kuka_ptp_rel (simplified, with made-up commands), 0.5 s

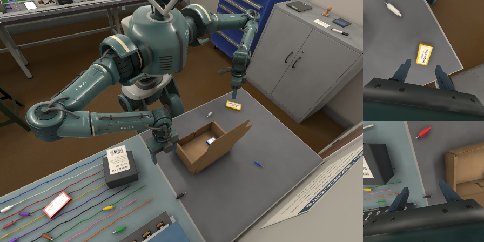R joints 105 73 -116 134 77 -77 75, 347 -281 118, 13 -4 -99, 23 97 -1, 76. L joints 89 67 -100 136 71 -83 95, 346 252 110, 17 8 -98, -42 91 0, 62. Torso joints 389. Base. Camera 588 -535 813, -35 49 -79, 74 67 9

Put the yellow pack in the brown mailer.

R: PTP_REL {A1 -0.30, A2 -0.12, A3 -0.20, A4 -0.07, A5 -0.40, A6 0.30, A7 0.15}
L: PTP_REL {A1 -3.30, A2 -1.11, A3 -4.46, A4 -1.87, A5 -6.22, A6 4.43, A7 1.28}
SET_torso({t1 2.4})
